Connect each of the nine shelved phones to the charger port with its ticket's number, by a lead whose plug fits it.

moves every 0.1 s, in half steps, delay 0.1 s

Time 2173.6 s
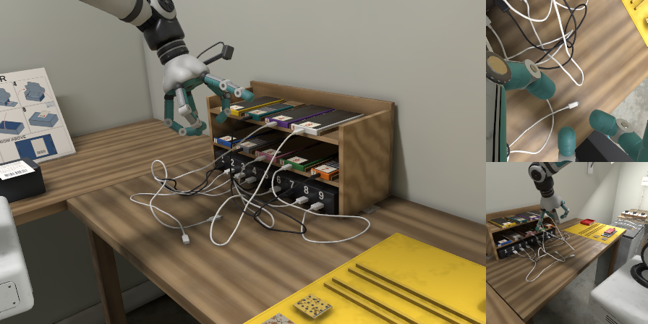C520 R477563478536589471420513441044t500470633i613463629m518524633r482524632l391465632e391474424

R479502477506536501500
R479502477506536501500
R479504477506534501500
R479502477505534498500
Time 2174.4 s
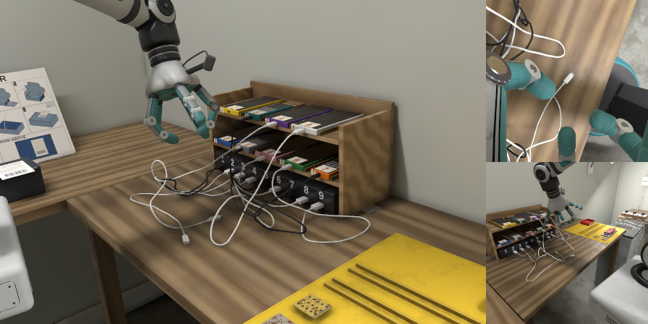C520 R467566468519591464402517492044t500470633i613463629m518524633r482524632l391465632e389473421

R478502478505534498500
R483502481504528500500
R488502484503520499500
R494500490
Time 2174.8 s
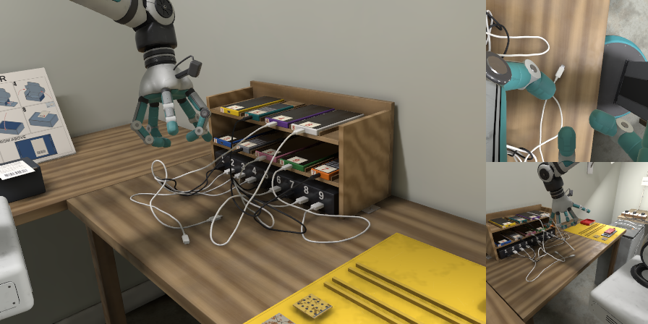C520 R463566465512593464402517512044t500470633i613463629m518524633r482524632l391465632e388473420

R497500496500502500500
hold
hold
Ri498501501r506493503l494498494
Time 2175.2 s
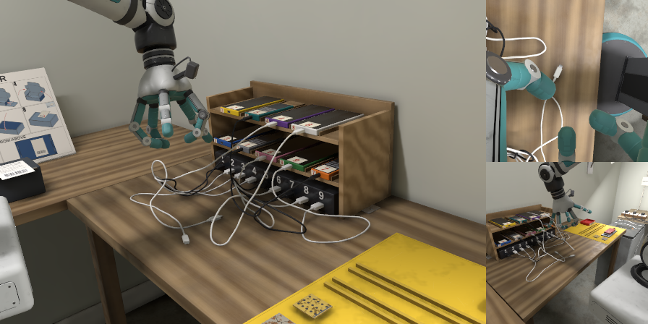C520 R462566464511592464403518515044t500470633i613463629m518524633r482524632l391465632e388473419

Ri488504509r504494503l505501504
Ri479507514r503496504l509503507
Ri479507513r499501505l519506513
Ri478507511r498503506l522507513
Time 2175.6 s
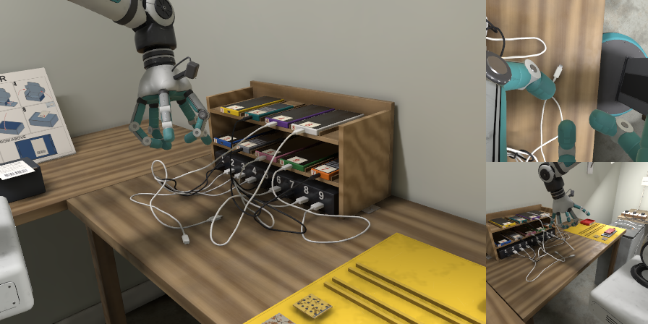C520 R462566464511592464403518515040t500470633i595469641m518524633r486520637l402468641e388473419

Ri477507509r497504506l522507511
Ri477507507r496505505l519506508
Ri476508505r496506505
Ri476508503
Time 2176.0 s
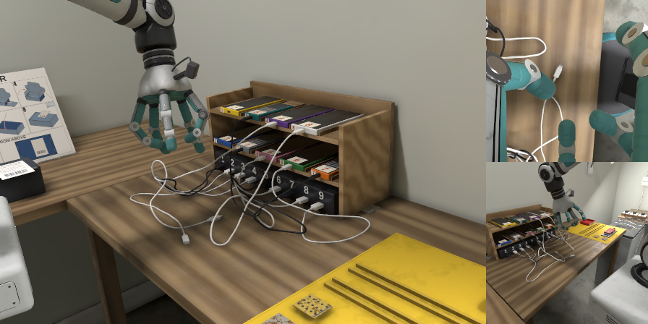C520 R462566464511592464403518515044t500470633i572477650m518524633r482524644l427476653e388473419

Ri476508501l503501501
Ri476508499
Ri477508497l502501500
Ri477507495
